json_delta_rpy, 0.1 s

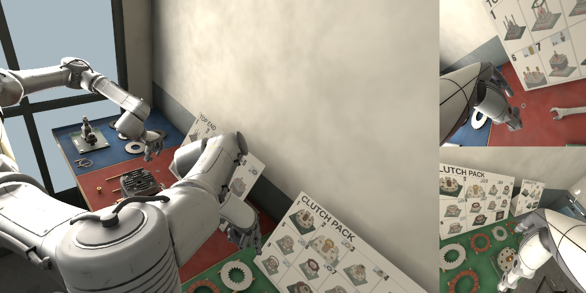R 504 -441 1171, 0 0 -100, 51 -86 0, 74, tips 9 -10 133, 16 112 134, 7 47 81, -11 43 71. L 594 170 965, 2 1 -100, -92 -39 -2, 12, tips 16 -30 122, 18 -71 124, 7 -47 81, -11 -43 71. Base. Camera 155 -748 1757, 53 62 -58, 80 -59 11

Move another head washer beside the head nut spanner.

{"left": {"position": {"x": 6.3, "y": 7.7, "z": -13.8}, "rotation": {"roll": 0.4, "pitch": 0.0, "yaw": 1.6}}}
